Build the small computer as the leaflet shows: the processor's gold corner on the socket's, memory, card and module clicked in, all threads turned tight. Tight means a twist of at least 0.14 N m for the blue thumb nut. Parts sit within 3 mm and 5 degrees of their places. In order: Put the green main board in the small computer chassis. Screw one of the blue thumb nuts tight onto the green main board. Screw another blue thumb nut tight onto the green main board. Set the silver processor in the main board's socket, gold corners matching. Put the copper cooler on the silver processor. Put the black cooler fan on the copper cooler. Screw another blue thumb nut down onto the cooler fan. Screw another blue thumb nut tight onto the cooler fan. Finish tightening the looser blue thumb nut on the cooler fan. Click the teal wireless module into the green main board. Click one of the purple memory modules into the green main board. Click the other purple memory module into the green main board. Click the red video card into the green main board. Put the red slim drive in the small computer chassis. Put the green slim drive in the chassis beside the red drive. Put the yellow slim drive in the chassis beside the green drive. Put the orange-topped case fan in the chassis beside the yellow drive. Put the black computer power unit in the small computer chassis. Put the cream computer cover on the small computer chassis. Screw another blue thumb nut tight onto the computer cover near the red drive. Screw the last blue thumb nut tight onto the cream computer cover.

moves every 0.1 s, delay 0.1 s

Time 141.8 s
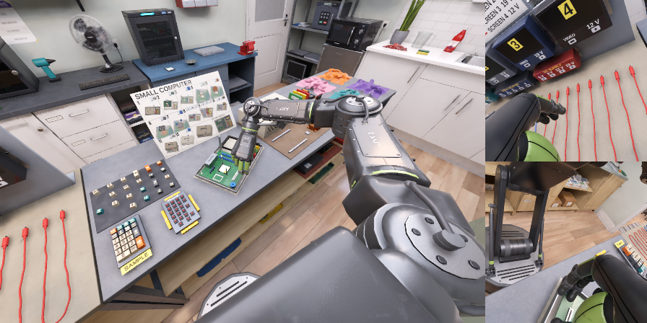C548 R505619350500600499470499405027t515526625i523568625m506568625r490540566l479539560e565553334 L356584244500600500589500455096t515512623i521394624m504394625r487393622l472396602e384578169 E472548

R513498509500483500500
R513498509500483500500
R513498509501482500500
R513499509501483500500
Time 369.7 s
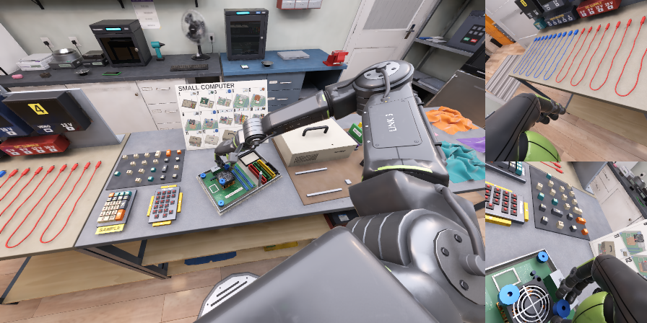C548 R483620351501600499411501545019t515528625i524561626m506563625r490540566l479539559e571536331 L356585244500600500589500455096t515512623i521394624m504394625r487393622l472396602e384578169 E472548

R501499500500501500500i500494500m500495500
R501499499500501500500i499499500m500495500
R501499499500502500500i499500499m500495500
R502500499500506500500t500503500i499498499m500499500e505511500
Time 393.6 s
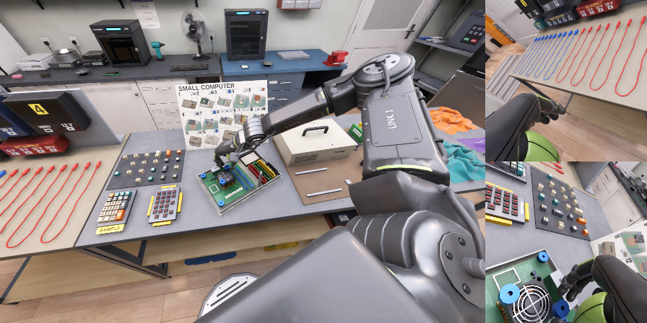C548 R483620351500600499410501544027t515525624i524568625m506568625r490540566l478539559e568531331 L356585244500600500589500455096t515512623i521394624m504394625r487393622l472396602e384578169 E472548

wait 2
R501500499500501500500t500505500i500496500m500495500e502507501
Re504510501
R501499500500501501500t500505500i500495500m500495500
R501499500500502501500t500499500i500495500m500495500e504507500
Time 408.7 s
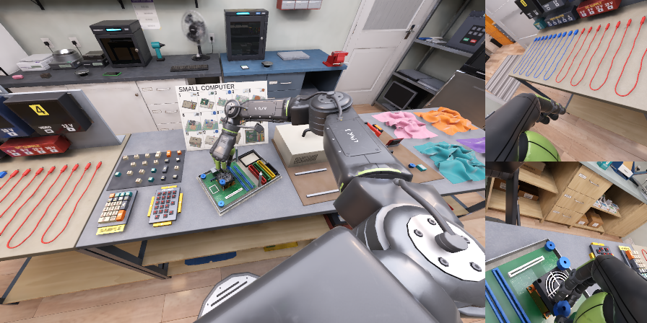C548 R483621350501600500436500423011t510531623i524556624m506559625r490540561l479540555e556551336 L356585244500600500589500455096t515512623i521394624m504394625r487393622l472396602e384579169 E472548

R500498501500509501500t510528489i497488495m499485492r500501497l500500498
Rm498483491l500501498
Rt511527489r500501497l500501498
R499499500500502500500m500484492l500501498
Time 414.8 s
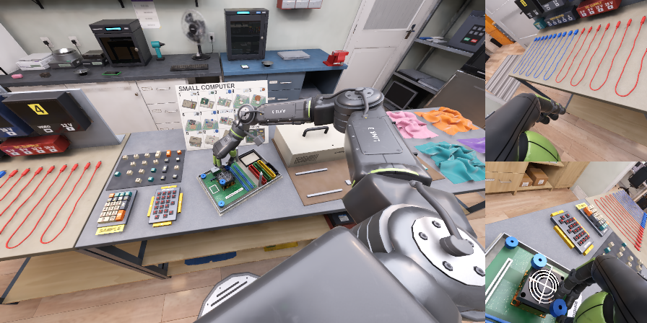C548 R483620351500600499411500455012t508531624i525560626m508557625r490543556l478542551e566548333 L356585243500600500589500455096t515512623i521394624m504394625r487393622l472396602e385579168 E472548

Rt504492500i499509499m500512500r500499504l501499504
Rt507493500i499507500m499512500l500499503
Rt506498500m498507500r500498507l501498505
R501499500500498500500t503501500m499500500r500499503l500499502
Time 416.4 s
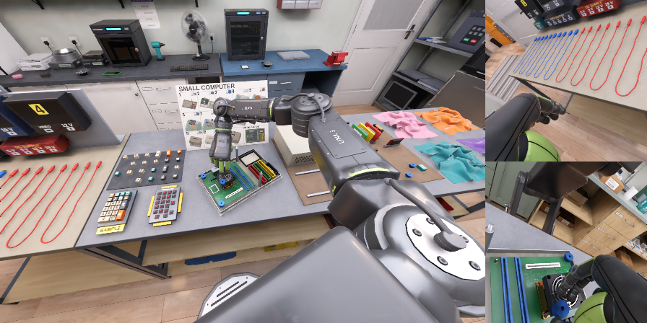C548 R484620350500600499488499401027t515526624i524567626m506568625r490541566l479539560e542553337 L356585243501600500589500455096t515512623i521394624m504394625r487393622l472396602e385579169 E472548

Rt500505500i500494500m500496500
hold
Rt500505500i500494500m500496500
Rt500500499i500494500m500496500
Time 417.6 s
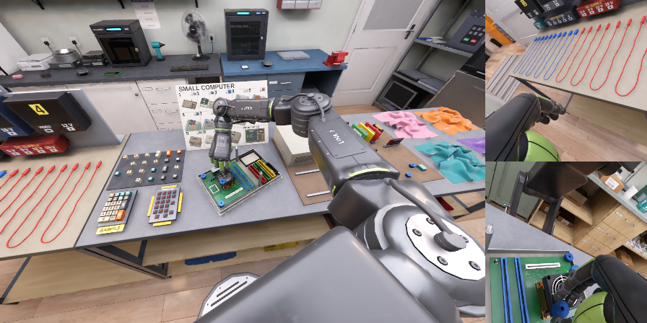C548 R484620350501600499487499401013t515530624i524557625m506559625r490541565l479539559e541553337 L356585244501600500589500455096t515512623i521394624m504394625r487393622l472396602e385579169 E472548

R501499500500503500500i497487495m499490495r500500497l500500497
R501499500500516500500r500500497
R501499500501531500500r500500497l500500498e529496500
R500499500501541500500m500491496r500500497l501501498
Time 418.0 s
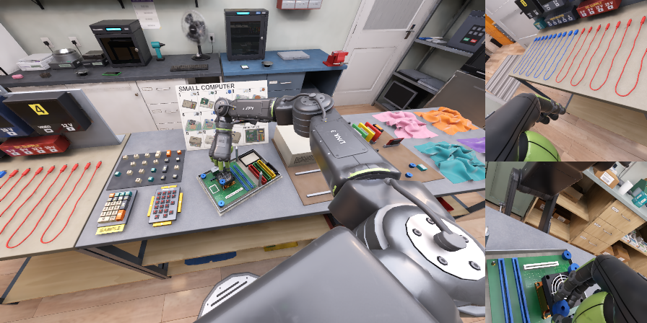C548 R484620351501600499470500404011t513531624i524556626m506558625r490540561l479539555e548552337 L356585244501600500589500455096t515512623i521394624m504394625r487393622l472396602e385579169 E472548

R500499500500541501500t506524491i497487495m500489495l501501498
R500499501500527501500t509527490i496486495m500486494r500501497l500501498
R499499501t513530488i496486494m499484492l500500498
Rt515529488m499483491l500501498
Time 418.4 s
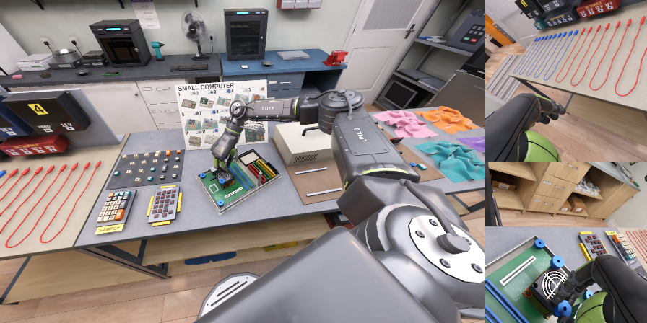C548 R483620350501600499431500428010t507532623i524554625m507560625r491541558l479541553e558550336 L356584244500600500589500455096t515512623i521394624m504394625r487393622l472396602e383578169 E472548

Rr499501498l500501499
R499499502501502501500t516530488
R499499502501509501500
R499499501501516500500t517530488m496482491r500501499
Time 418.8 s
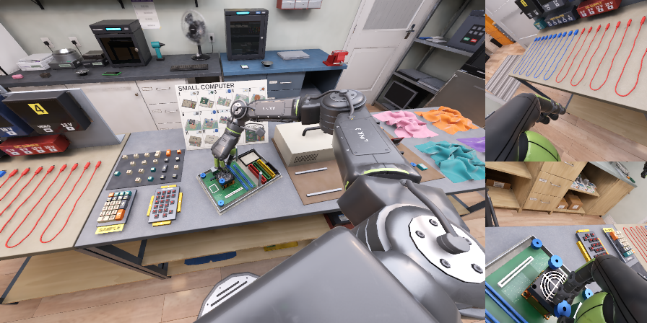C548 R483620350501600499428500430010t507532623i525554625m509560625r490542556l478541551e560550336 L356584244500600500589500455096t515512623i521394624m504394625r487393622l472396602e384578169 E472548

R500499502501521500500t518530487i495486493
R500499501500521501500
R501499501500514501500t520530487i496484493m494482491
Re503495499
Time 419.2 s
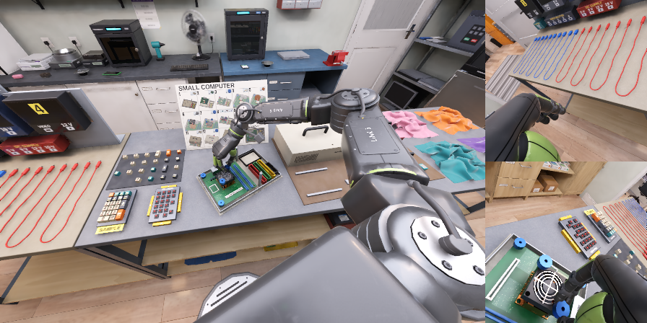C548 R483620351500600499412500453011t507531623i523556625m510559625r490543556l478541551e566548334 L356584244501600500589500455096t515512623i521394624m504394625r487393622l472396602e384578169 E472548

Rt521531486m498484492
R501499499i496479490m504498499
hold
Rt517530487i496479491m501497499
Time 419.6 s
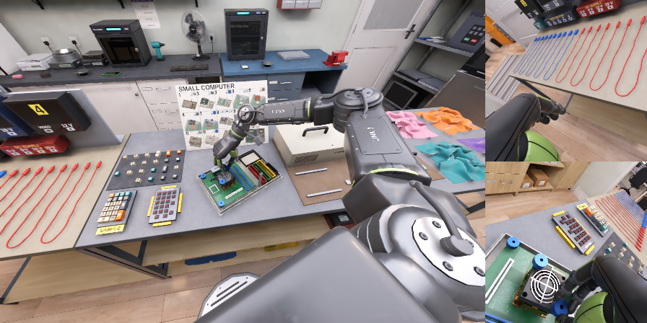C548 R483621351500600499411500455008t512533623i524559627m504552622r490543556l478541551e566548334 L356585243501600500589499455096t515512623i521394624m504394625r487393622l472396602e385579168 E472548

Rt513526490i496480492m500496498
Rt507512497i497491497m500498499
Rt500499500i497501500m500500499
Rt500497500i499503500m500502500
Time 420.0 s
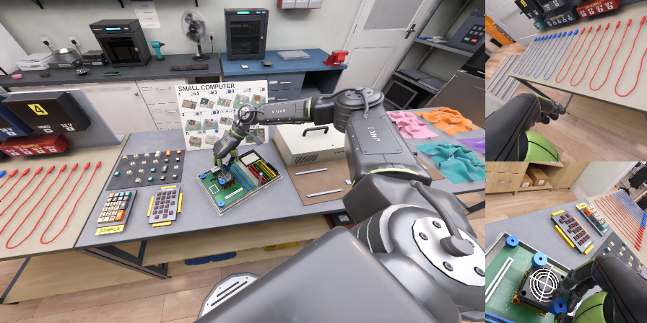C548 R483620351500600499411500455008t512532624i526559627m505553623r490543556l478541551e566548333 L356585243500600500589500455096t515512623i521394624m504394625r487393622l472396602e385579168 E472548

Rt501496500i500505500m500504500
Rt503492500i499512499m500511501r500498502l500499502
Rt504493500i498508499m501514502r500498506l500499503
Rt503496500i498504499m502512502r500498505
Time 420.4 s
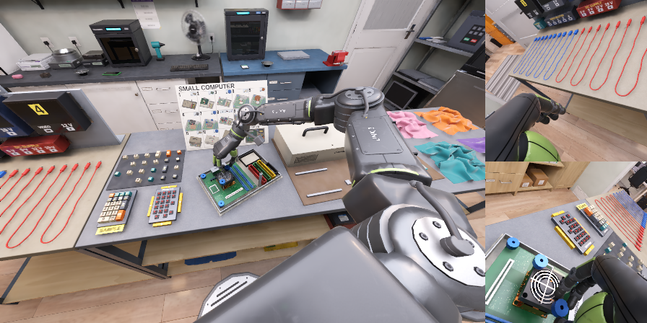C548 R483620351500600499411500455024t513526624i525568626m505561623r490541557l478541552e566548334 L356585243500600500589500455096t515512623i521394624m504394625r487393622l472396602e385579169 E472548

Rt502501501i499499500m501504502l501499505
R501499500500493500500m501500501r500501504
R501499500500483500500r500500504l500499504
R501499500501473500500i500499500r500501503
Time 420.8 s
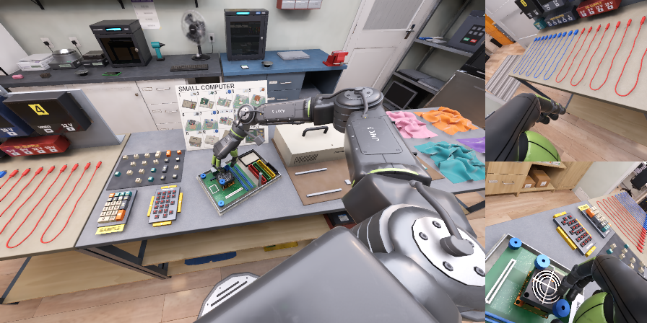C548 R483620351500600499414500448029t515525625i524569626m506568626r490541563l479540557e563549335 L356585244500600500589500455096t515512623i521394624m504394625r487393622l472396602e384579169 E472548

R501500499500466500500t500501500r500500502
R501499499500463500500
R501499499500462500500l501500501
R502499499500465499500
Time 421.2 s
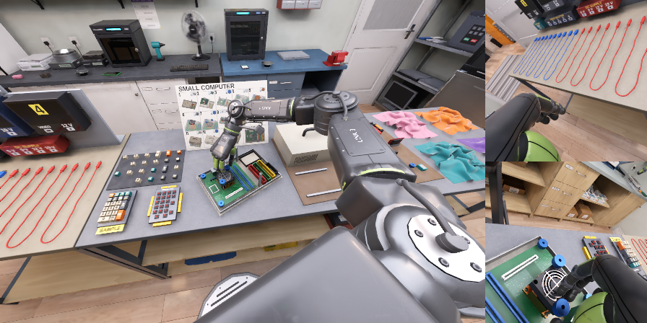C548 R483620351500600499452500412027t515526625i524568626m507568626r490541566l478539559e549552337 L356585244500600500589500455096t515512623i521394624m504394625r487393622l472396602e384579169 E472548

R502499499500470499500
R502499499500481500500
hold
hold
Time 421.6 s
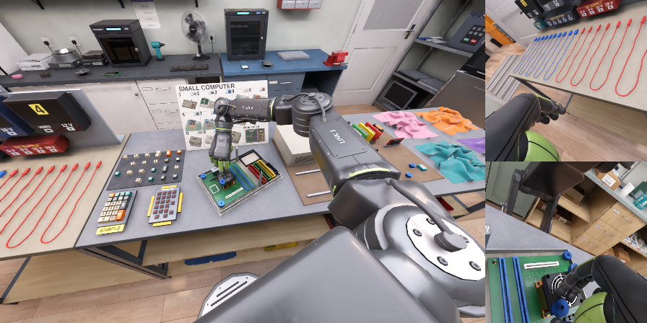C548 R484620351500600499487499401027t515526625i524568626m507568626r490541566l479539560e542553337 L356585243501600500589500455096t515512623i521394624m504394625r487393622l472396602e385579169 E472548

hold
hold
Rt500506500i500494500m500494500
hold
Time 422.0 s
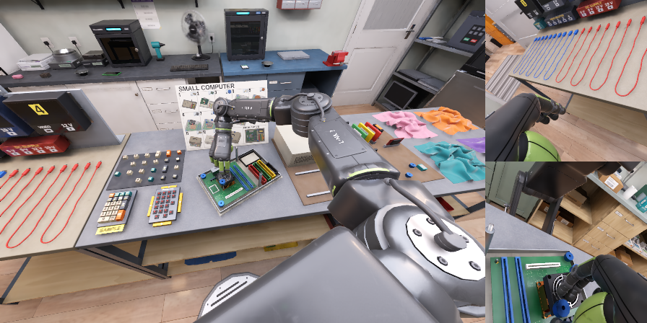C548 R484620351501600499487499401025t515527625i524567626m507567626r490541566l479539560e541552337 L356585244500600500589500455096t515512623i521394624m504394625r487393622l472396602e385579169 E472548

R501499500t500506500i500494500m500494500
Rt500500499i500494500m500494500
R501499499500499500500i500494500m500494500
Rt500504499i500498499m500498499
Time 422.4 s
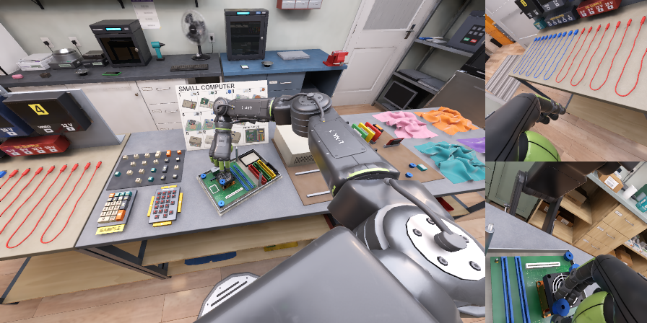C548 R483620351501600499487499401016t515528624i524560626m507560626r490541566l479539560e541552337 L356585243500600500589500455096t515512623i521394624m504394625r487393622l472396602e385579169 E472548

Rt501518495i499494497m499494496r500500498l500500498
Rt503529490i498490495m499490494r500500497
R501499500500505500500t503533486i497485494m499486492l501500497
R501499499501520500500t503531487m499485493r500500497
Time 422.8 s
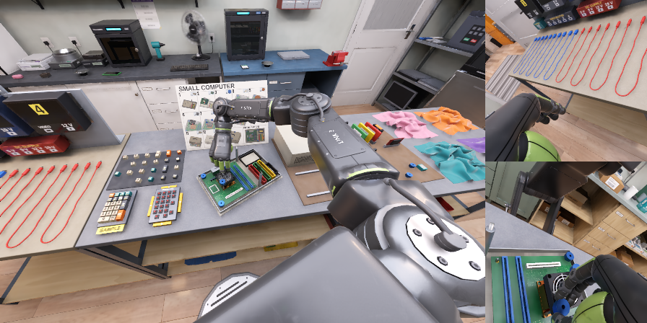C548 R484621351501600499485499401012t516532624i524559625m506560625r490541563l479539558e541553336 L356585244501600500589499455096t515512623i521394624m504394625r487393622l472396602e385579168 E472548

R501499498501534500500r500500497l501500497
R501499498500541501500e539494498
R500498499500539501500i497487495r500500497l500500498
R499498500500522501500t510530487l500500498
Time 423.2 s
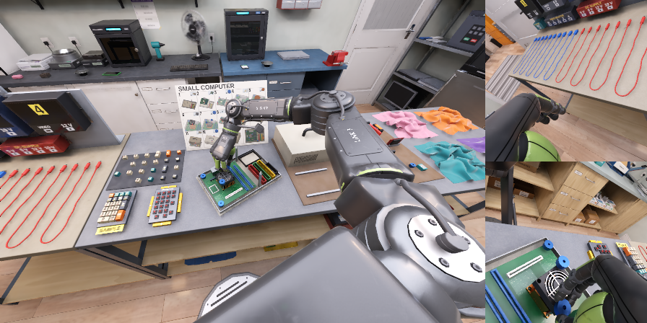C548 R483620350501600500434501424010t508533623i524556624m506560625r490540560l479539555e556550336 L356585243500600500589500455096t515512623i521394624m504394625r487393622l472396602e384579169 E472548

hold
R498498501500501501500t515530488i497490496m499484492r500501498l500501498
hold
R498498500500503500500
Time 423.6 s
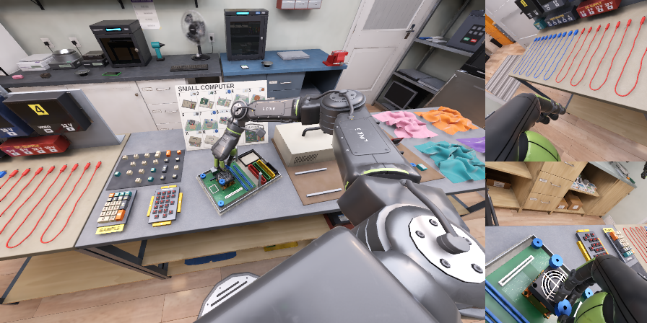C548 R484621351501600499430500428009t508534623i524556625m505560625r491541558l479540552e558550336 L356585244500600500589500455096t515512623i521394624m504394625r487393622l472396602e384578169 E472548

R498498500501511500500t516530487i497488495r499501498l500501499
R498498500501517500500
R498498501500521501500
R498498501500521501500t518530487r500501499l500501499
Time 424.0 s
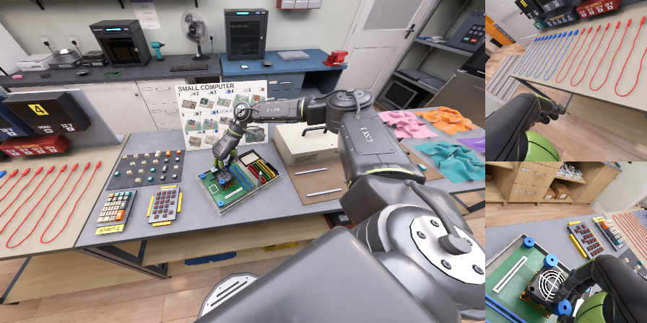C548 R483621350501600499416500445009t508534623i524556625m504560625r490542556l478541551e563549335 L356585244500600500589500455096t515512623i521394624m504394625r487393622l472396602e384578169 E472548

R498498501501513501500
R498498501501504500500
Rt519530487m501484492r500501500
hold
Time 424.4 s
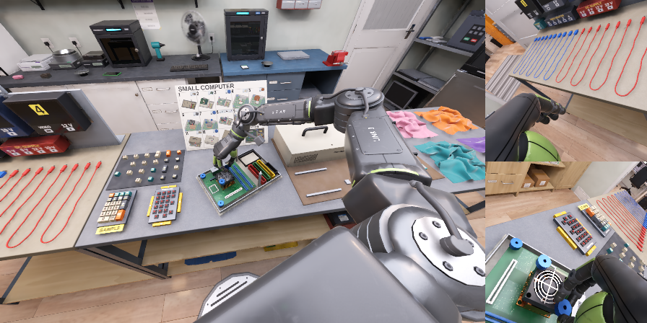C548 R483621351501600499411500455009t508534623i524556625m505560625r490543556l478542550e566548334 L356585244500600500589500455096t515512623i521394624m504394625r487393622l472396602e384578169 E472548

Rt520531486i496488494
Rt513521493i497492497m499489495
Rt503505499i499498499m499497499
R499498501501499500500t500499500i500501500m499501500
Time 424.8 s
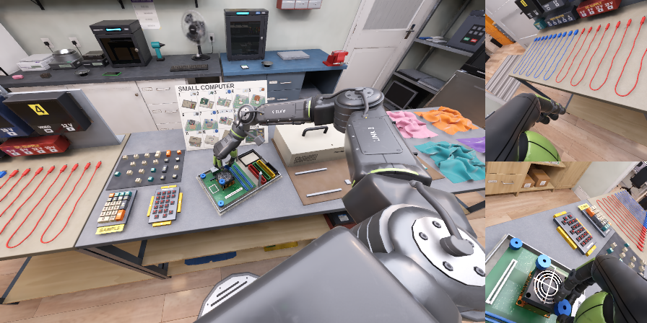C548 R483620351501600499411500455011t508533624i524556625m506560625r490543556l478542550e566548334 L356585244500600500589500455096t515512623i521394624m504394625r487393622l472396602e384578169 E472548

Rt500497500i500504500m500504500
R499499501501496501500t502494500i501508500m500506500r500499501l500500501
R500499500500488500500t505493500i500510500m501507500r500498503l500498504
R501500499500478500500t506495501i499508501m501504500r500497504l501497504
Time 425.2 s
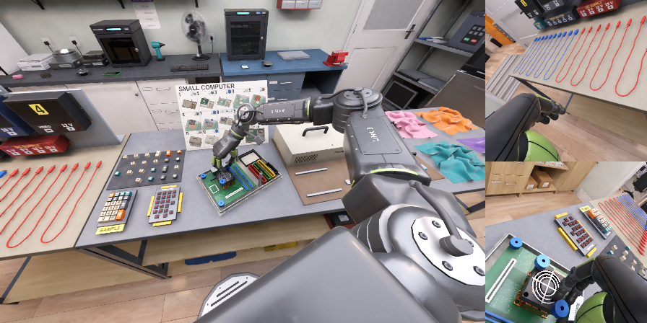C548 R483620351501600499415500447023t510527624i525564625m506567625r490542557l478541552e564549334 L356585244500600500589500455096t515512623i521394624m504394625r487393622l472396602e384578169 E472548

R502499499500470500500t504499501i499504501r500499506l500499504
R502499499500464500500t503501500r500499504l500500502
R501499499500463500500l500500502
R501499499500464500500r500500502
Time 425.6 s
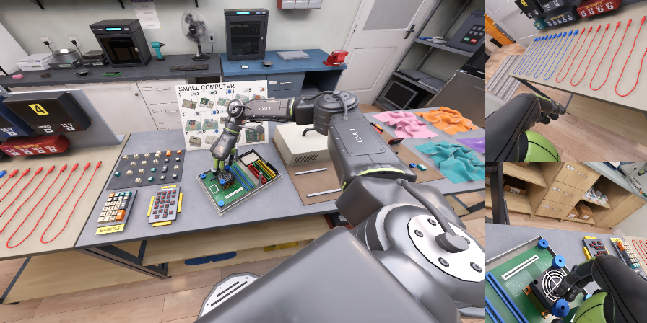C548 R483620351500600499453499412027t515526624i524568626m506568625r490540562l478540556e551552336 L356585244500600500589500455096t515512623i521394624m504394625r487393622l472396602e384578169 E472548

R502499499500468499500r500500502l501500502
R502500499500475499500r500500502
R502500499500487500500r500500502l500500502
Rl500500502
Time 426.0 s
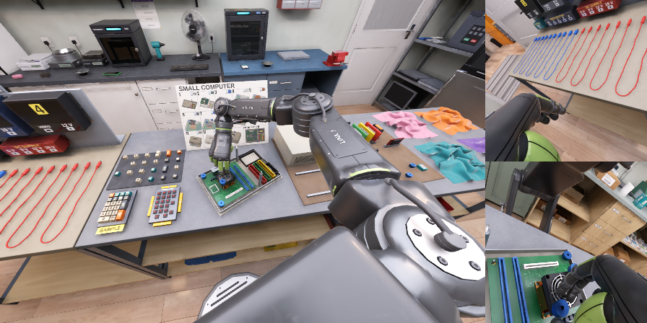C548 R484620350500600499487499401027t515526624i524568626m506568625r490540565l479540558e542553337 L356585243501600500589499455096t515512623i521394624m504394625r487393622l472396602e385579169 E472548

Rr500500501
hold
Rt500504501i500494500m500495500
hold
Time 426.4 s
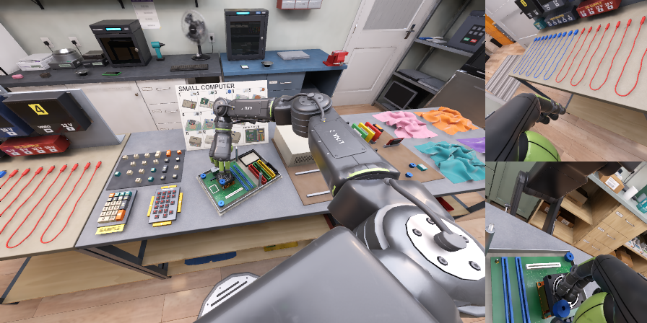C548 R484620350501600499487499401025t515526624i524567626m506567625r490540566l478540559e541553337 L356585244500600500589500455096t515512623i521394624m504394625r487393622l472396602e385579169 E472548

Rt500504500i499494500m500495500
Rt500501500i499494500m500494500
Ri500494500m500495500
Rm500494500
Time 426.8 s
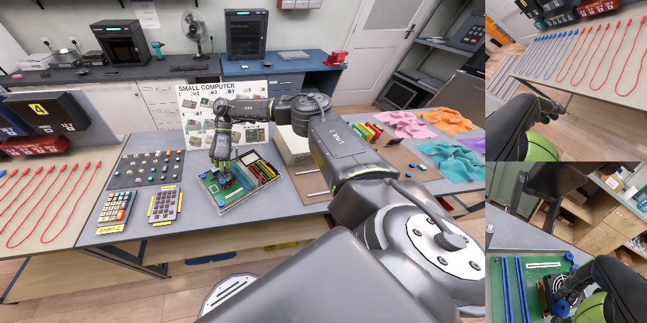C548 R484620350501600499487499401017t515528625i524560626m506560626r490540566l478540559e541553337 L356585243500600500589500455096t515512623i521394624m504394625r487393622l472396602e385579169 E472548

Ri500499499m500494499
R501499500t501511497i499494498m500496498
Rt502523493i498489496m499492495r500500497l501500498
Rt502525491i497487495m499491494
R501499500500505500500i497487495m499490495r500500497l501500497
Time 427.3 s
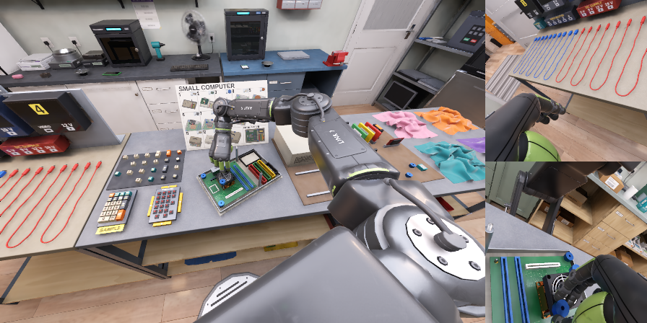C548 R484620351501600499487499401012t514530624i524558626m506558625r490540564l479540558e541553337 L356585244500600500589500455096t515512623i521394624m504394625r487393622l472396602e385578169 E472548

R501499499500520500500t503523492r500500497
R501499499501534500500i497486495r500500497l500500498e531493500
R501498500501541500500t506526491i497486495m499488495r500500497l500500498
R500498500500539501500t509529489i497486494m499486493r500500497l500500498
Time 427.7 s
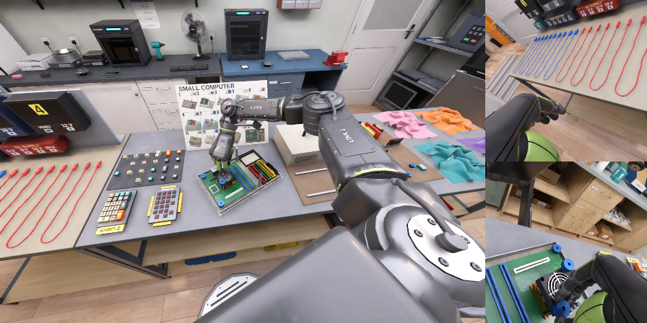C548 R483621350502600500446501416012t509531624i524556625m506559626r490540560l479540555e553551336 L356585244500600500589500455096t515512623i521394624m504394625r487393622l472396602e385579169 E472548

R500498500500523501500t512531487i497485494m499483491l500501498
R500498500500507501500r500501498l500501498
Rt512530487l500501498
Rr500501498l500501498
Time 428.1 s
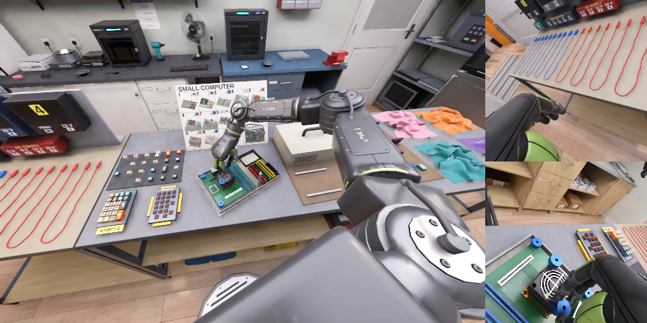C548 R483621351501600499430500428009t510533623i525556625m504558625r490541558l479541553e558550336 L356585244500600500589500455096t515512623i521394624m504394625r487393622l472396602e384579169 E472548

R499498499500502500500
R499498500500510500500t512529488i495484493r499501499
R499498500501517500500
R500498500501521501500
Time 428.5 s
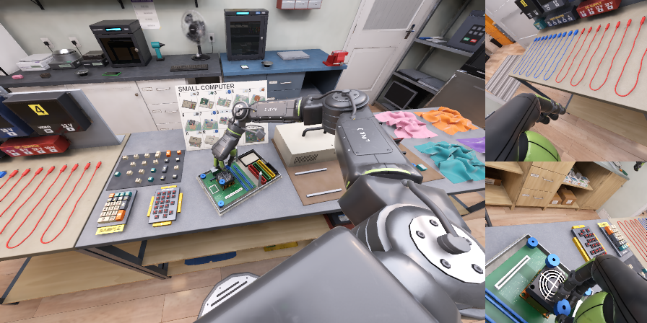C548 R483621350501600499421500439009t510532624i524555625m504558625r490541556l478542551e561549335 L356585244500600500589500455096t515512623i521394624m504394625r487393622l472396602e384579169 E472548

R499498501500520501500t513530487r500502499
R499498502500512500500
R499498502501505500500t517530487m501483491
hold
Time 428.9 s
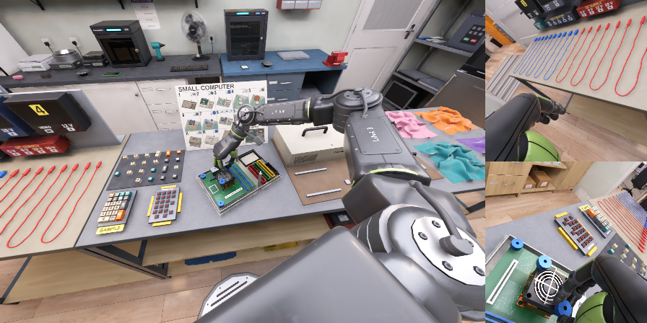C548 R483621350501600499411500455009t508533623i524554625m505559625r490543556l478542551e565548334 L356585244500600500589500455096t515512623i521394624m504394625r487393622l472396602e384579169 E472548

hold
Rt512520493i497491496m498487494
Rt503505499i499498499m498497499
Rt500499500i500501500m499501500
Rt500497500i500503500m500504500
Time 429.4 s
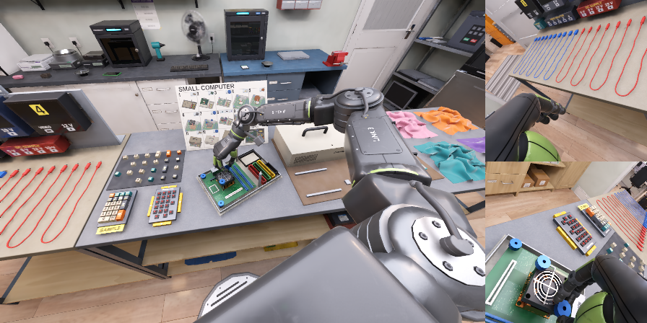C548 R483621351501600499411500455011t508531623i525555625m507560626r490543556l478542551e566548334 L356585244500600500589500455096t515512623i521394624m504394625r487393622l472396602e384579169 E472548

Rt502494500i500508500m500506500r500499501l500500501
Rt505492501i500512500m500509500r500498504
Rt505496501i500512500m500505500l501498505
Rt505500501i499506500r500499506l500499503
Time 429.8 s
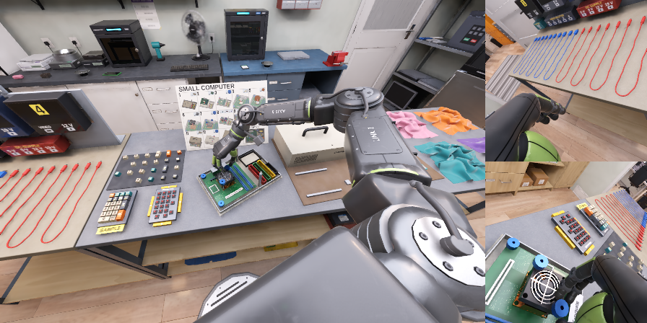C548 R483621351501600499410500455027t511524624i525565625m507568626r490542558l478541552e566548334 L356585244501600500589499455096t515512623i521394624m504394625r487393622l472396602e385579169 E472548

R502499499500497500500t503502500i499500500m500499500l501497504
R501499499500488500500r500500502l501498503
R501500499500478500500r500500502l501499503
R501500499500469500500r500500502
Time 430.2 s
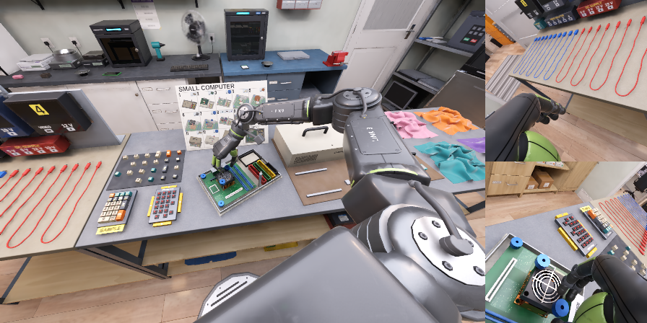C548 R483620351501600499417500444027t514526624i524568625m507568626r490541563l479538557e562549335 L356585244500600500589500455096t515512623i521394624m504394625r487393622l472396602e384579169 E472548

R501499499500464500500
R501499498500462500500r500500502l500500501
R501499498500463500500
R502499499500467500500r500499501
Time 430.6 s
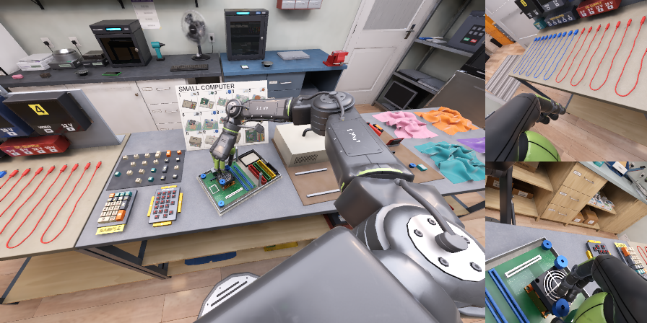C548 R483620350500600499458500409027t514526624i524568625m507568626r490541565l479538559e548552337 L356585244500600500589500455096t515512623i521394624m504394625r487393622l472396602e385579169 E472548

R502500499500475499500l500501501
R501500499500487499500
R502499500
hold
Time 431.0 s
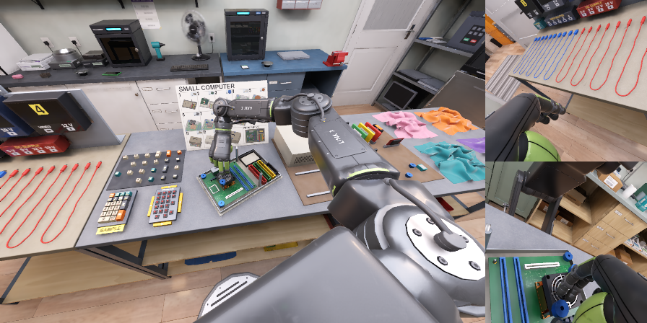C548 R483621350501600499487499401027t514526624i524568625m507568626r490540566l479539560e541553337 L356585243501600500589499455096t515512623i521394624m504394625r487393622l472396602e385579169 E472548

hold
Rt501505500i500495500m500494500
hold
Ri500495500m500494500
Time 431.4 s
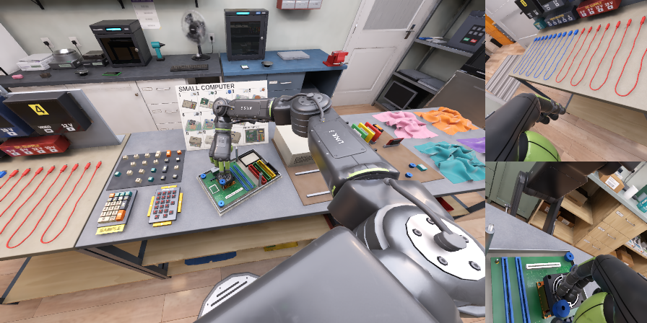C548 R484621351501600499487499401022t515528624i524565625m507565626r490540566l479539560e541553337 L356585244500600500589500455096t515512623i521394624m504394625r487393622l472396602e385579169 E472548

Rt500499500i500495500m500494500
Ri500495500m500494500
Ri500495500m500496500
Rt500504499i499498499m499497498
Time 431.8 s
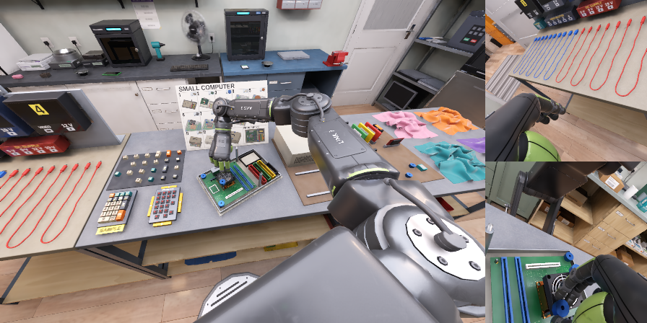C548 R483620350501600499487499401017t515527624i524560626m507559626r490540566l479539560e541553337 L356585243500600500589500455096t515512623i521394624m504394625r487393622l472396602e385579169 E472548

Rt501517496i498494498m499493496r500501498l500500498
Rt503527490i498489495m499488493r500500497l501500497
Rt503526491i498487495m499487494r500500497
R501499499500505501500t503525491i498486495m499486494r500500497l501501497
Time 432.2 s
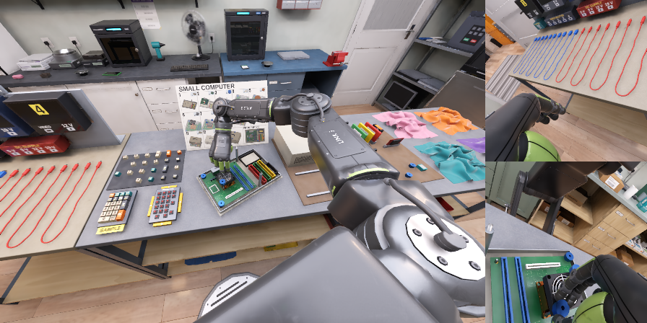C548 R484621351501600499487499401012t515531624i524559625m506558625r490540564l479539558e541553337 L356585244501600500589500455096t515512623i521394624m504394625r487393622l472396602e385579169 E472548

R501499499500520501500i497487495m499487494r500500497
R501499500500534500500t503523492i497488496r500500497l500500498
R501499500500541500500t506527490i497487495m499486493r500500497l500500498e537493498
R501499500500539500500t509530488i497487495m499484492l500500498
